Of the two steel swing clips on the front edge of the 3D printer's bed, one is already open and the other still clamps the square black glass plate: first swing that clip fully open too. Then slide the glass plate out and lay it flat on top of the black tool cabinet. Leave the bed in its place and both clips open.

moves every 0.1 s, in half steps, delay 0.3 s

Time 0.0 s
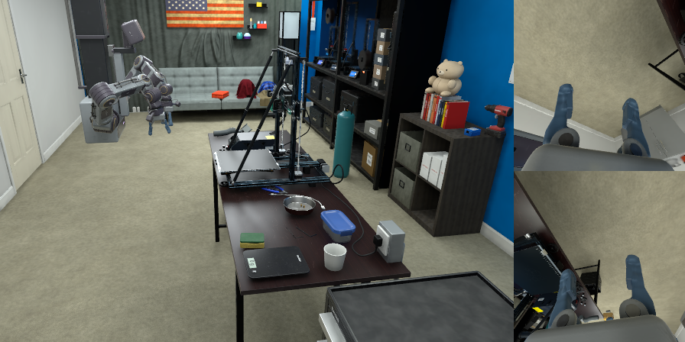C521 R387629699507599509401508485072e343574655 L379637771499599488563492423072e341564821

hold
B503496500
B509486500
B518473500
B525461501
B529455501
B529455501
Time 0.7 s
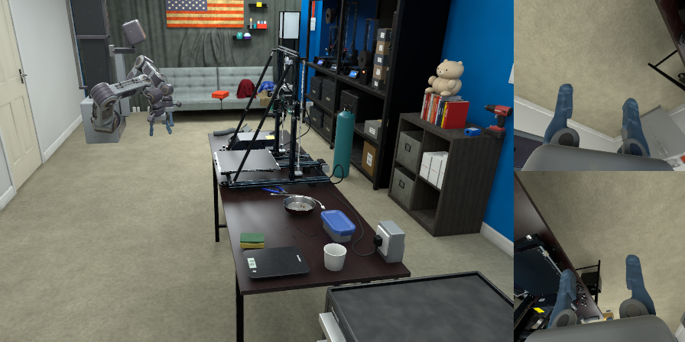C521 R391629694507599509401508485072e348574650 L384638766499599488563492423072e345564816

B526461500
B520470500
B511483500
hold
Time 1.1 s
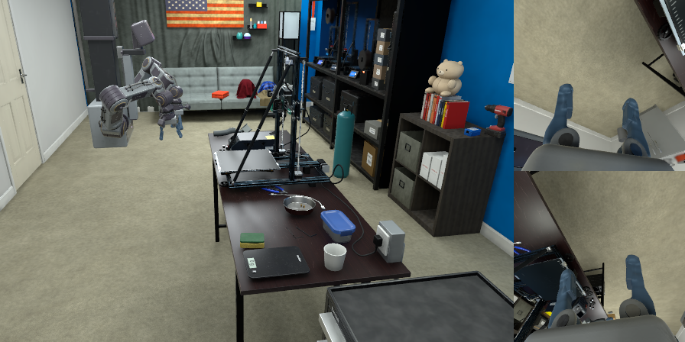C521 R408628677507599509401508485072e363574634 L400637749499599488563492423072e361564799

hold
hold
hold
hold
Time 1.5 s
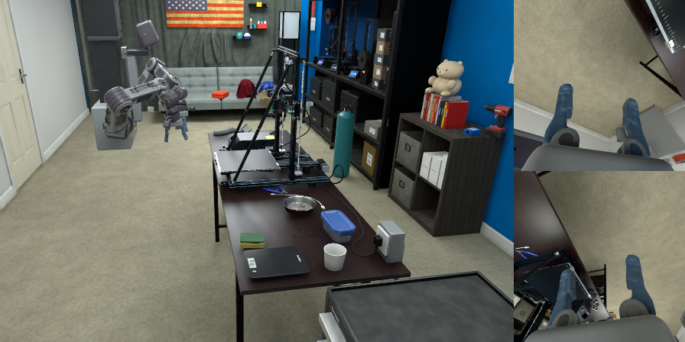C521 R411629674507599510401508485072e367574630 L403637746499599488563492423072e364564796

hold
R520518522500500496500 L517514517500490496500
R541536544499500492500 L538528535502478488500
R564556567499500487500 L559542556502470484500
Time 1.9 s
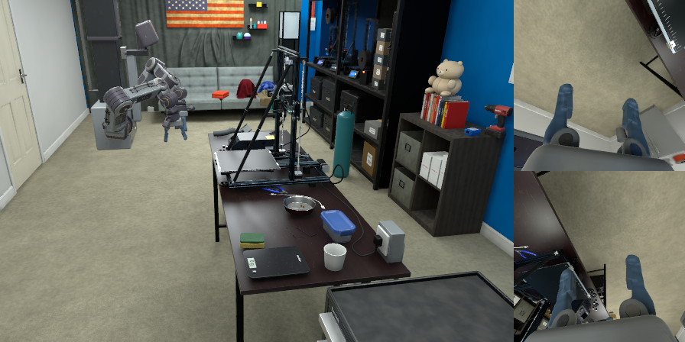C521 R411629674507599509401508485072e367574630 L403637746499599488563492423072e364564796

R577568584498500484500 L571552569503464481500
R588578596500502483500 L581560578505462481500
R596586606499502481500 L587564584504460479500
R600590611501500480500 L591568588504458479500
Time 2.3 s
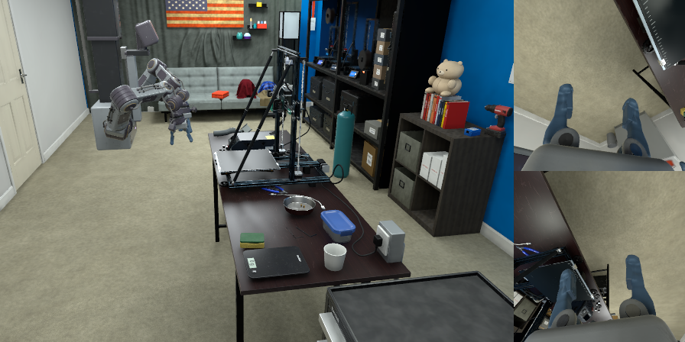C521 R419636683512599508402513485072e375572637 L411643753507599490573488432072e366566799

R601592612501500480500 L592568590504458477500
R598588610501500480500 L589566587506458478500
R591582604501500480500 L585562582506460478500
R580572591499500481500 L574554572504462479500
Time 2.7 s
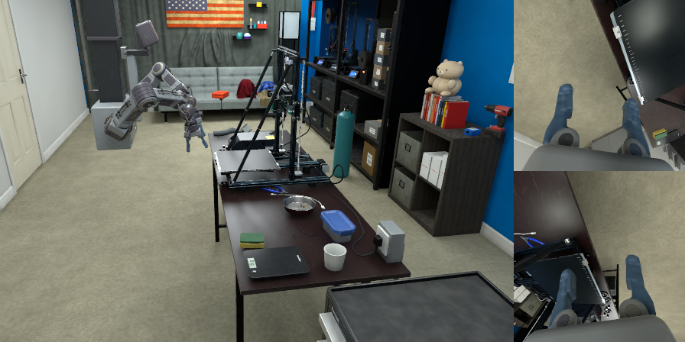C521 R436651701521597507404522485072e391574655 L425654767520598495585480451072e372573802

R567562576500500483500 L561546562503466481500
R544540551 L540530540503478486500
L522516522
hold
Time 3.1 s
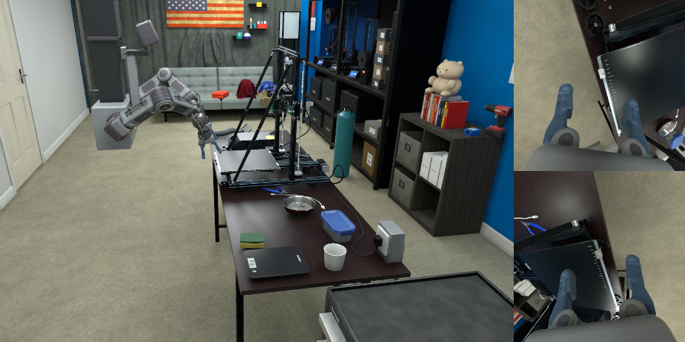C521 R449663717530595506406531485072e402582673 L438664780531595504591472470072e377580803

R503502501
hold
hold
R502502499499500503460 L503500501501512497460
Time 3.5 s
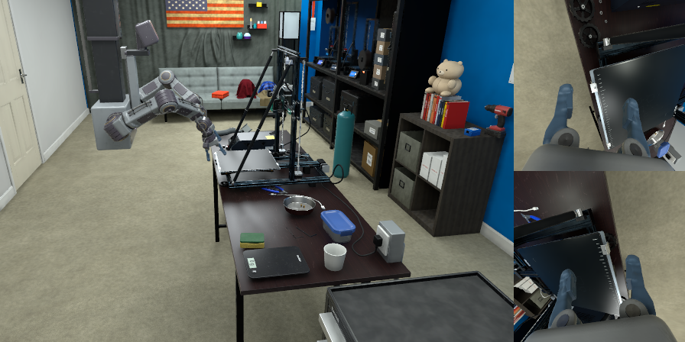C521 R452666720533594506407534485072e403584676 L441666783534594506591469474072e379582803

R503506501499500507460 L508502503504524494460
R506512504498500512460 L512504508508538493460
R506516504498500516460 L518506512509546490460
R508520503497498519460 L521510515508552488460
R506524504497498519464 L524514516510556487465
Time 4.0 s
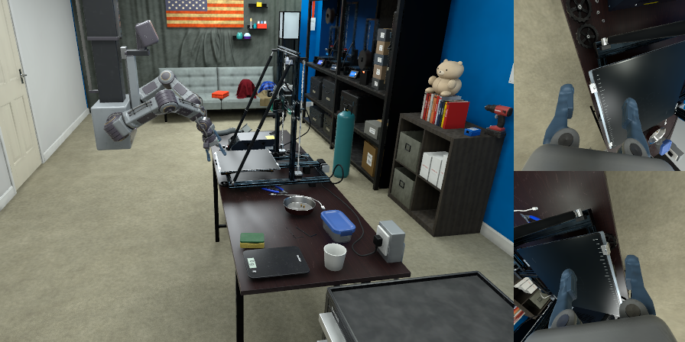C521 R452666720531595506406532485064e403585678 L441666783536593504588468466063e378581804

R504530505497498520500 L526518517510560487500
R503532503496500521500 L526522517512562487500
R501534502496500521500 L526526516510562487500
R498532501497498520500 L523528514509560486500
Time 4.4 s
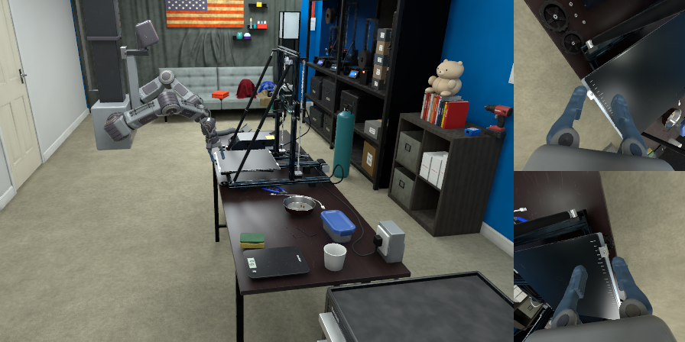C521 R454671721520598504403520484024e405589682 L445668786543590497569465436023e378583808

R497532499497498519500 L518532512510556487500
R497530499498498516500 L514532509510552487500
R498528501497500514500 L511530506507544491500
R498524501498500512500 L508526503505536491500
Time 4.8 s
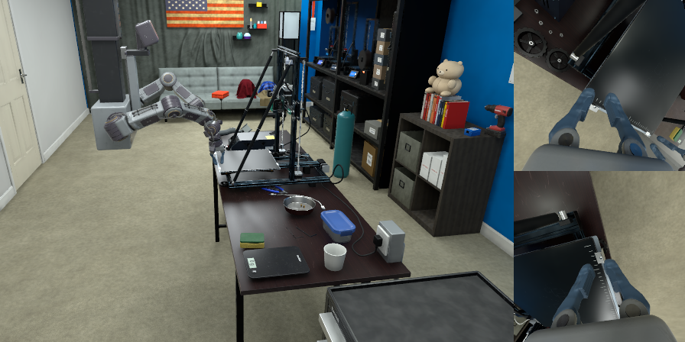C521 R454676721508600502402508483015e406595687 L449673788546588487540466415015e379587811

R500518500 L505522502
R500514500499500503485 L503516501501512497500
hold
L500506500
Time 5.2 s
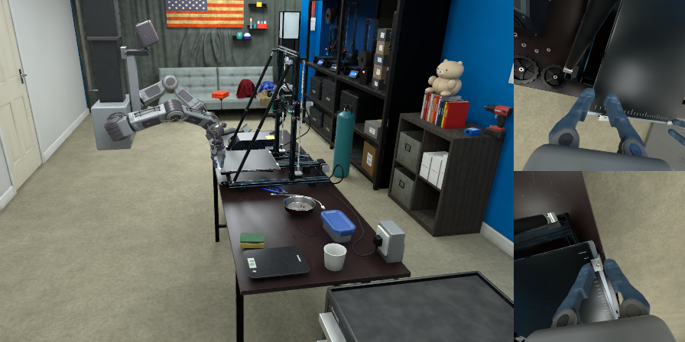C521 R453680721501600500401501483015e407599691 L451677789546586480520468407015e380591812

L498502501
hold
hold
hold
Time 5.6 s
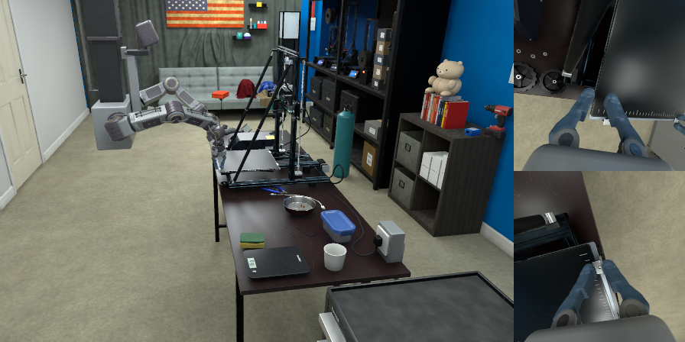C521 R454681721501600500401501483009e407600692 L451679789546586479516468407015e380592812

hold
hold
hold
R500504500500454500500
